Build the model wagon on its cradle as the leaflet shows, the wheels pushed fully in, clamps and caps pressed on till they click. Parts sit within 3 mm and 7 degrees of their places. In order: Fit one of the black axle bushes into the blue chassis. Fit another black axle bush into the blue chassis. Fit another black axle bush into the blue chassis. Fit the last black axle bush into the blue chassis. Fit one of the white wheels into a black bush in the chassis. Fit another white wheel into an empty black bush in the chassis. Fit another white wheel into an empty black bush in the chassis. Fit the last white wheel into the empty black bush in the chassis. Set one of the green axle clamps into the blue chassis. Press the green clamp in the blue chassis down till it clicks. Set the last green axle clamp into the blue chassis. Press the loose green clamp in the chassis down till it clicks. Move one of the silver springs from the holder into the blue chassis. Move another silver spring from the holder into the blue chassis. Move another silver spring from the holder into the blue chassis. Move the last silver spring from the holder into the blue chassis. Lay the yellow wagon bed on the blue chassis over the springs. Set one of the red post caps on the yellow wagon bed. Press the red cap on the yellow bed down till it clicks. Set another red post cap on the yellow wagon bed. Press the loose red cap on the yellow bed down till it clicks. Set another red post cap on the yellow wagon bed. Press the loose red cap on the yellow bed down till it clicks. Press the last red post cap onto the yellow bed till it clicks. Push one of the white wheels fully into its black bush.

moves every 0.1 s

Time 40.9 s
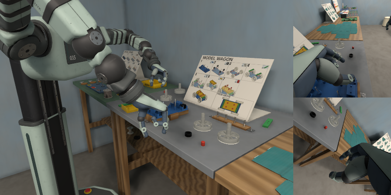C516 R506557371505600492597497526025t512514605i513564605m505537562r491534555e437452357 L509547473470573439410501544024t512486605i512436606m505463562r492466556e470492573

R517511540489490493500 L461503522
R517514542489490492500 L476506536504502497500
R518514541489490492500 L492508544509504493500
R519515540488490493500 L503509544512504490500
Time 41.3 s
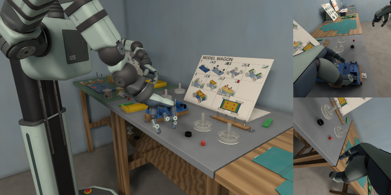C516 R515563389518596477591493541025t512514605i513564605m505537562r491534555e453456369 L501551490474580446412504547024t512486605i512436606m505463562r492466556e450501580

R518516539489490493500 L509508541513505489500
R518517539489489492500 L512508538514505489500
R518517539488489492500 L513508536515505489500
R517517539489490493500e521523537 L514508534515505489500
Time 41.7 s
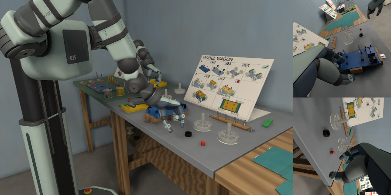C516 R525570406532588464582493557025t512514605i513564605m505537562r491534555e466463385 L508555508487593465417508555024t512486605i512436606m505463562r492466556e443504581

R517517539489490493500e518526536 L515507534514505489500
R518518538488490492500 L516507532514504489500
R517519538489490492500 L517508532514504489500
R515517535491491493500e509531523 L517509532514505489500
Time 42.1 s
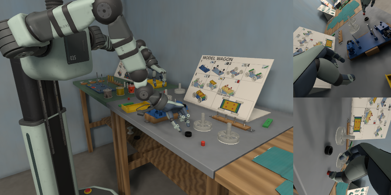C516 R534578423547577456572496569025t512514605i513564605m505537562r491534555e473475402 L517559523501599485422511562024t512486605i512436606m505463562r492466556e441504582

R513515529492492494500e507532510 L518509531514505489500
R509512518494494496500e504525502 L519509530514504489500
R505509511496496498500e503520500 L520510531514504488500
R501505505e501511498 L522511532514505488500
